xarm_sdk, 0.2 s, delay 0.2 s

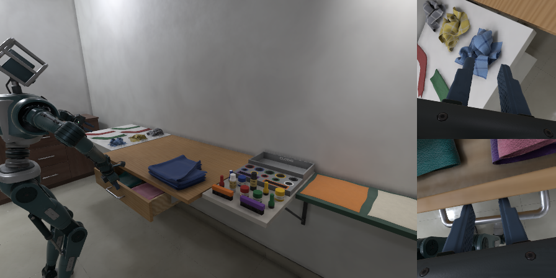R 319 -337 782, 33 23 -92, 1 -97 -24, 30. L 452 282 1003, 79 -18 -58, -61 -29 -74, 29. Base. Camera -163 -1512 1403, 71 64 -29, 67 -74 -1
right.set_servo_cartesian([318.9, -337.0, 782.0, -165.3, -18.9, -4.4])
right.set_gripper_position(231)
left.set_servo_cartesian([452.0, 282.3, 1002.8, -128.2, -19.9, -87.9])
left.set_gripper_position(226)
base.move(0.0, 0.0, 0.0)

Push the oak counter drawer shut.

right.set_servo_cartesian([343.6, -337.0, 783.1, -164.7, -21.9, -5.4])
right.set_gripper_position(232)
left.set_servo_cartesian([452.2, 282.3, 1002.4, -128.2, -19.9, -87.9])
base.move(0.1, 0.0, 0.0)
